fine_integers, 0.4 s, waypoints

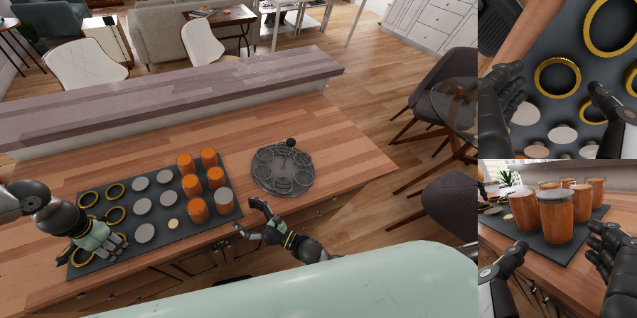R 370 -87 64, 70 70 -13, 71 -70 0, 77, tips 0 -48 145, 23 47 147, 0 46 147, -23 46 147. L 368 368 51, -1 1 -100, 68 73 0, 83, tips 0 51 145, 23 -50 147, 0 -50 147, -23 -50 147. Base. Camera 125 -13 735, 58 -12 -80, -19 -98 0
37043,-8660,6365,-18856,-7894,-16567,7727,0,-4847,14513,2303,4650,14655,0,4650,14655,-2303,4649,14656,36835,36784,5136,-11423,-29188,-56,8335,0,5086,14531,2303,-4987,14687,0,-5019,14705,-2303,-4983,14695,0,0,0

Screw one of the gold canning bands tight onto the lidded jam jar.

37071,-8748,6340,-18855,-7886,-16563,7784,0,-4901,14505,2303,4717,14622,0,4716,14622,-2303,4716,14622,36845,36545,5173,-11566,-29139,2,8381,0,5078,14527,2303,-5040,14673,0,-4999,14702,-2303,-4950,14692,38,56,-9
